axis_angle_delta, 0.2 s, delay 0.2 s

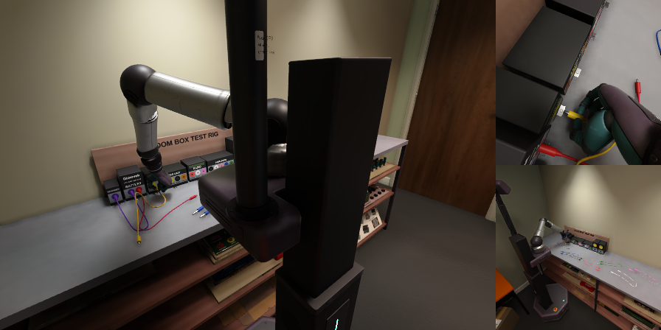R 660 178 30, 33 44 -84, -1 -88 -47, 0, tips 18 35 106, 19 56 108, 6 46 61, -11 44 55, -23 42 50. Base. Camera -328 346 515, 76 -52 -38, -58 -82 -3

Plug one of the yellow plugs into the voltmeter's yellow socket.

position: 0.6 0.4 0.0; rotation: 0.10 0.77 0.63 0.8; gripper: 0.0; thumb: 0.2 1.4 -0.8; index: 0.3 -1.4 -0.9; middle: 0.0 0.0 0.0; ring: 0.0 0.0 0.0; little: 0.0 0.0 0.0
base: 0.0 0.0 0.0
